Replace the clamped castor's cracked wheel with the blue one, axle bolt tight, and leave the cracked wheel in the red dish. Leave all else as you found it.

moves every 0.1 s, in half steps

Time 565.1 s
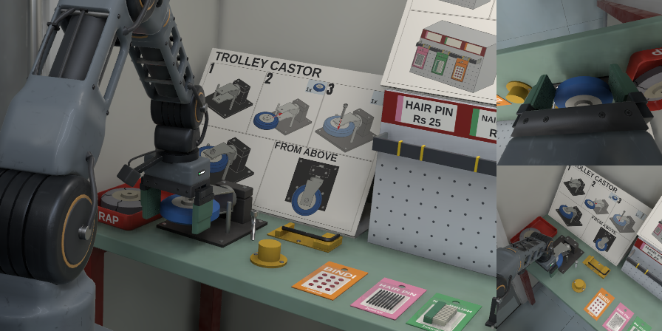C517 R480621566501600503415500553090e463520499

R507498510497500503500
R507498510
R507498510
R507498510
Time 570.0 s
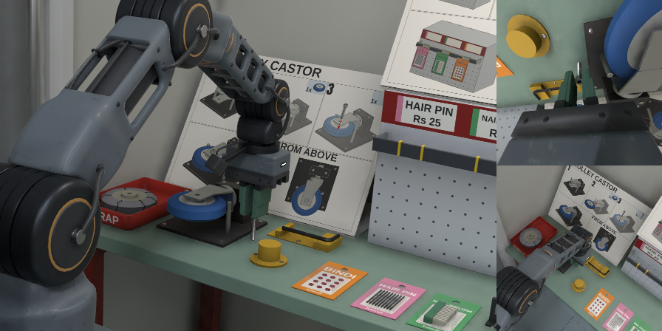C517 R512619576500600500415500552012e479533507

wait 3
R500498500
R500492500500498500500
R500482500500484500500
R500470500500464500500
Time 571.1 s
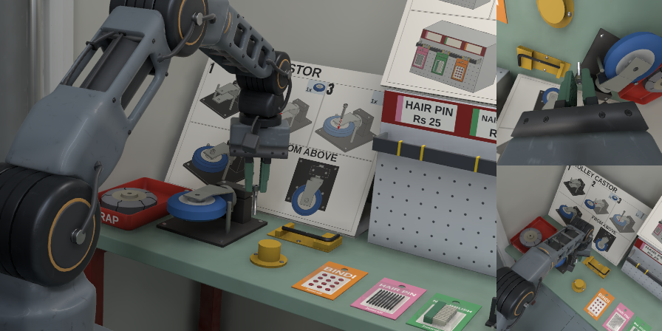C517 R512606576500600500401500487012e477529504

R500448500500400500500
R496452498499398499500
R487462501499398499500
R476476504500400500500
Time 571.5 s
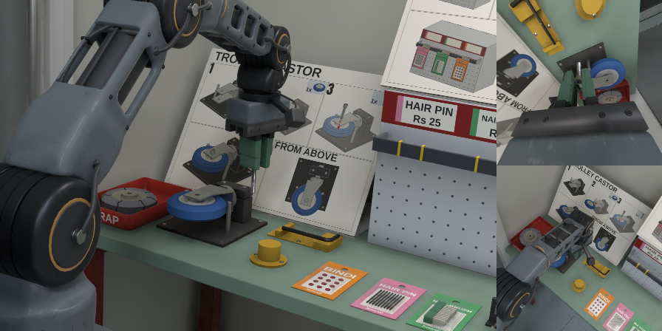C517 R511598576500600500428500430012e476526502

R465488503500400500500
R459496503500400500500
R455500504501400499500
R453500506501400499500
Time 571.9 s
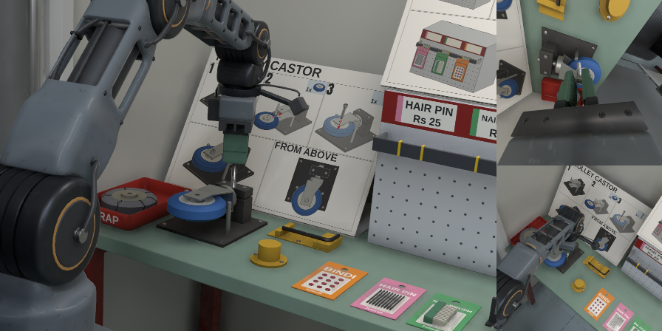C517 R502597577500600500502500400012e472524501

R452498504500400500500
R452500504499400499500
R455502504500404500500
R457502505500410500500
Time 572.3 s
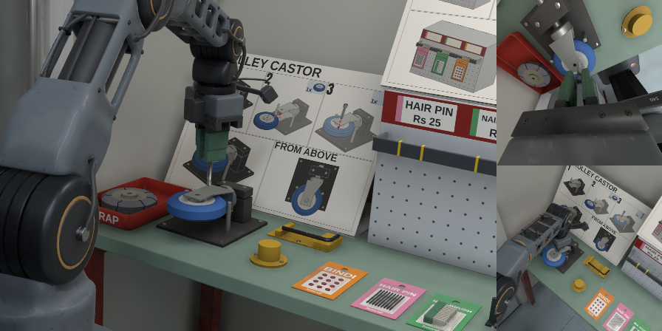C517 R492597578500600500567500425012e468522501

R467508503500430500500
R479514504500454500500
R490514501500478500500
R497510500500492500500
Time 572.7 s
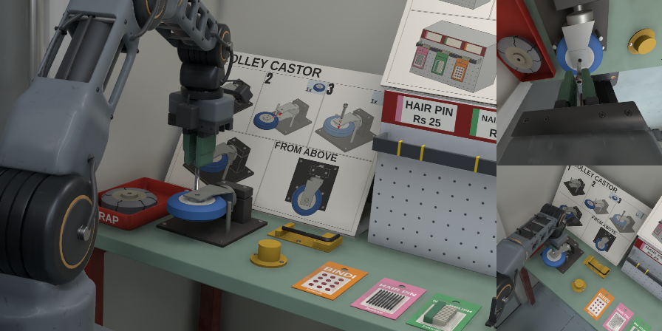C517 R488599578500600500585500448012e466522501

hold
hold
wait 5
R500502500
R503506500
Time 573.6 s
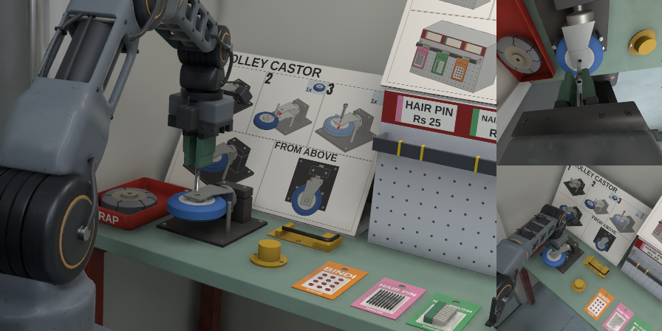C517 R488600578500600500586500448012e466522501

R503508500
R500508500
R500506500
R500506500
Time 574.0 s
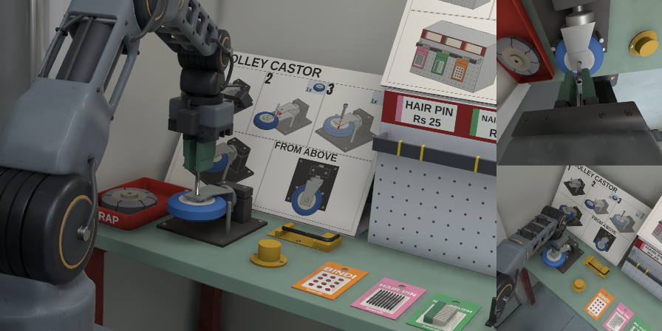C517 R488601578500600500586500448012e466522502

R500508500
R500510500
R500510500
R500510500
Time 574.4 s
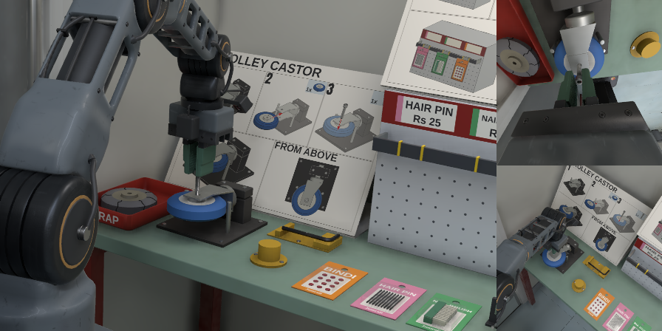C517 R488603578500600500586500448012e466523502

R500512500
R500512500
R500512500
R500512500
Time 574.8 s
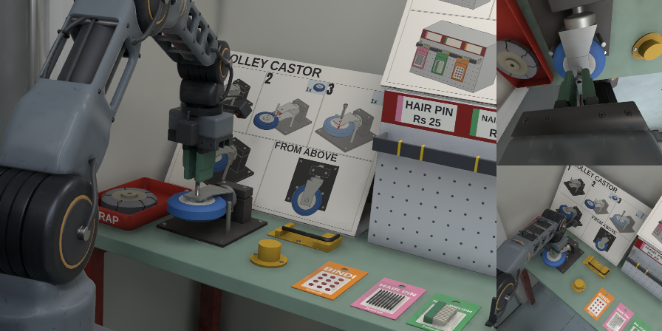C517 R488606578500600500586500448012e466524503

R500512500
R500512500
R500512500
R500512500
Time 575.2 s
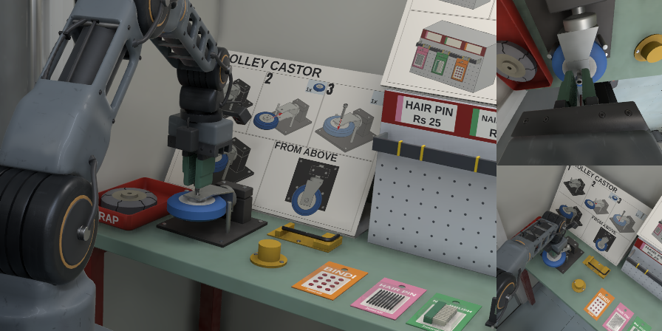C517 R488609578500600500586500448012e466524504

R500510500
R500510500
R500510500
R501512499
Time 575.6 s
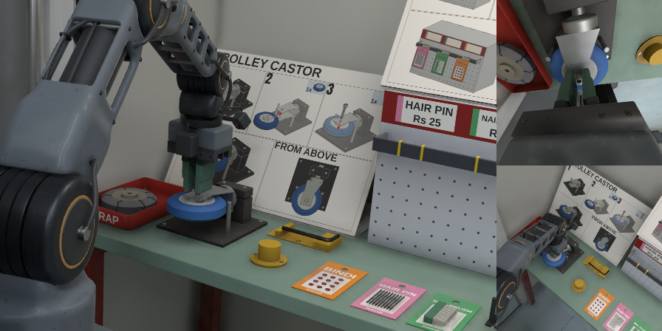C517 R488611578500600500586500448013e467525504

R500510500
R500500500
hold
hold
hold
